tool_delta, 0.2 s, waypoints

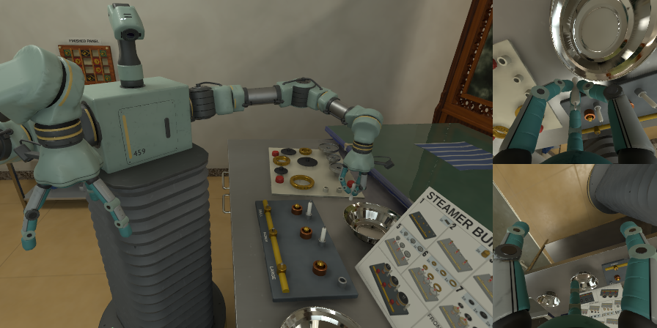R -273 324 410, 0 100 0, 72 0 69, 142, tips 0 -82 147, 71 41 147, -71 41 147. L 374 522 847, 0 100 0, 20 0 -98, 7, tips 0 12 146, 10 -5 146, -10 -5 146. Base. Camera 641, 1 45 89, 100 -2 0

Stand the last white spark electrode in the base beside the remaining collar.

R500500500500500500500 L448576499500500500493t500492496i490506494m510505495 B500500500
